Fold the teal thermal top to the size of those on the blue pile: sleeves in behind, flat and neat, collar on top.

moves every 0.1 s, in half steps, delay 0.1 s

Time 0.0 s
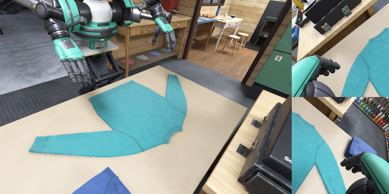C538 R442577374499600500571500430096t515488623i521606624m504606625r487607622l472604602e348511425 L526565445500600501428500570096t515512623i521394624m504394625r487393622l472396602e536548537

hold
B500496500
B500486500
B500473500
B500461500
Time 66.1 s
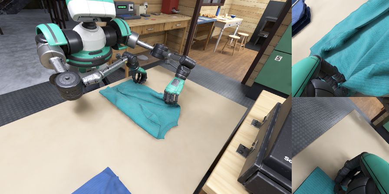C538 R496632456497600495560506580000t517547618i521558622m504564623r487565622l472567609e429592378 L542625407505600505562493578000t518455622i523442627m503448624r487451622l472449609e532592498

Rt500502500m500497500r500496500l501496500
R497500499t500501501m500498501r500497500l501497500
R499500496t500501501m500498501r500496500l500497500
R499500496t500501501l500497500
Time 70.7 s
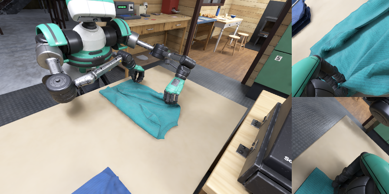C538 R493626454502600502564497577000t513542624i522551626m503551625r487551622l473553610e422593374 L542625407505600505562493578000t518455622i523442627m503448624r487451622l472449609e532592498

hold
hold
R502500499500498500500t501502499r500501500l500501500
R504500499t501500500i500501500m500501500r500502500l500502500
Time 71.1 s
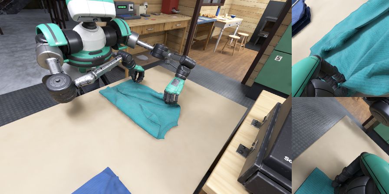C538 R493626454502600502564497577000t513543623i522551626m503551626r487551622l473553610e422593374 L542625407505600505562493578000t518455622i523442627m503448624r487451622l472449609e532592498

R506500498500496500500t501492500i500507500m499507500r500508500l500505500
R508500499500496500500t501495501i501505501m500503500r500503500l500503500
R508500499498496501500t501491501i500509501m501507500r500507500l500505499
R507500497498496501500t500489501i499511500m501510500r500509500l499510500
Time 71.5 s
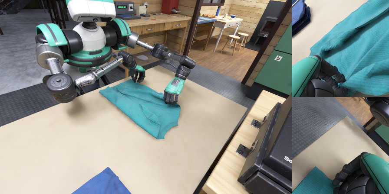C538 R495626454502600502562497579002t514538624i523556626m502556626r487556622l473557610e423593374 L542625407505600505562493578000t518455622i523442627m503448624r487451622l472449609e532592498

R506500498t500485500i499513499m501515500r501510499l500515500
R504502499501498502500t501485500i499515499m501516500r500513500l498516501
Ri499510499r500510500l501511500
R502500499500498500500r500509500l501506500
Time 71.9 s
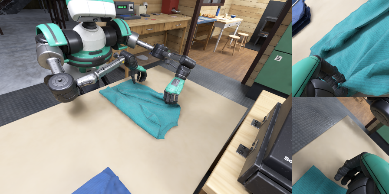C538 R496627453501600502560498580030t514524624i522569626m504569626r488566621l472571610e424593375 L542625407505600505562493578000t518455622i523442627m503448624r487451622l472449609e532592498

R500502500t500498500
R500506500r500502500
R500512500
R502514499498498501500
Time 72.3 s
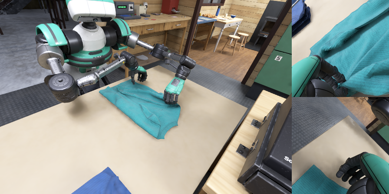C538 R496627453501600502559498581041t515519624i521575625m504575626r488575621l473577610e424593375 L542625407505600505562493578000t518455622i523442627m503448624r487451622l472449609e532592498

R502514499
R503514501
R500514500
R500510500500498500500e500498500
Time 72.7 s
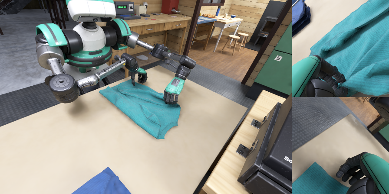C538 R497630453501600501558499581041t515519624i521575625m504575626r488575621l473577610e424594375 L542625407505600505562493578000t518455622i523442627m503448624r487451622l472449609e532592498

R500506500
hold
hold
hold
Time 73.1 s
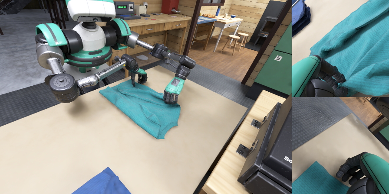C538 R497631453501600501558499582041t515519624i521575625m504575626r488575621l473577610e424594375 L542625407505600505562493578000t518455622i523442627m503448624r487451622l472449609e532592498

R500506500t500502500i500498500m500498499r500498500
Rt500506500r500494500l500494500
R499506498t500502500m500497500r500498500l500500499
Rt500506500i500498500m500499500r500496500l500496499
R499506498t501517496i500492498m500496499r500497500l500497500
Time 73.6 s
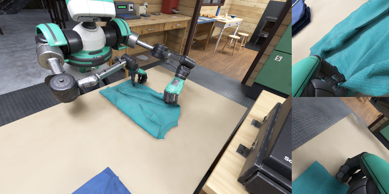C538 R496631453500600500558500582037t515520624i521573625m504573625r488571621l473574609e424594375 L542625407505600505562493578000t518455622i523442627m503448624r487451622l472449609e532592498

Rt500503500i500499500m500499500r500499500l500498500
Rt501513497i500494499m500496499r500497500l500496500
R497504499t502519494i500489498m500493499r500496500l500496500
Rt503526491i499484496m500491498
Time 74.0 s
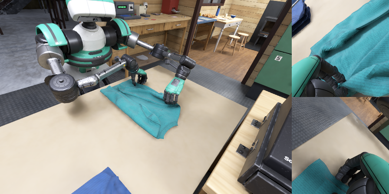C538 R497632453500600500558499582023t515530622i521568624m504570624r488568622l473570609e424594375 L542625407505600505562493578000t518455622i523442627m503448624r487451622l472449609e532592498

R497502499m500492498r500496500l500496500
Rt501507498i500494499m500494499r500495500l500495500
Rt500499501i500497500m500497500r500495500l500495500
Rt500497502i500498500m500498501r500496500l500496500
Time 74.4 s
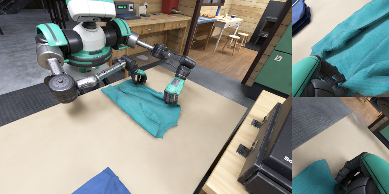C538 R496632452501600501558499582001t517545619i521560623m504562623r488563622l473565609e423594375 L542625407505600505562493578000t518455622i523442627m503448624r487451622l472449609e532592498

R499502498t499494503i500500501m500500501r500499500l500499500
Rt499489504i500504501m500503501r500504500l500504500
Rt499486504i501507502m500505501r500506500l500506500
R499502498t499486503
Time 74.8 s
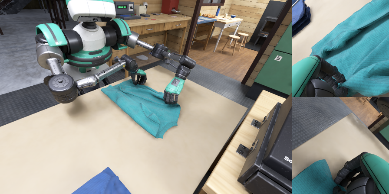C538 R496632452501600501558499582007t516539622i521560624m504563625r488562622l472564609e423594375 L542625407505600505562493578000t518455622i523442627m503448624r487451622l472449609e532592498

Rt499487503i500506501r500503500l500503500
Rt499488502i500504500
Rt499491502i500501500m500499500r500499500l500499500
Rt500496501m499500500r500498500l500498500
